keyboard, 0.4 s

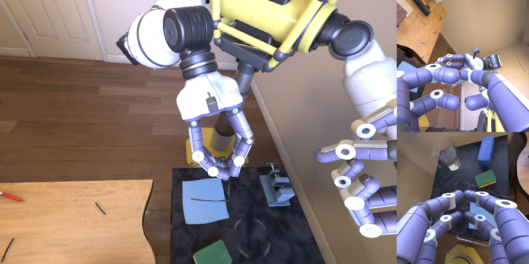R 129 422 246, 39 75 -54, -92 34 -20, 0, tips 29 -9 234, 29 13 235, -29 13 234, -29 -13 234. L 259 246 172, -91 22 35, -4 -89 46, 0, tips 0 0 234, 29 -18 173, -29 -18 173, -29 18 173. Camera 678, 9 77 64, 99 -12 0

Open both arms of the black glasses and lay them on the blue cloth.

R> d17 f53 w6 i1 q3 j15
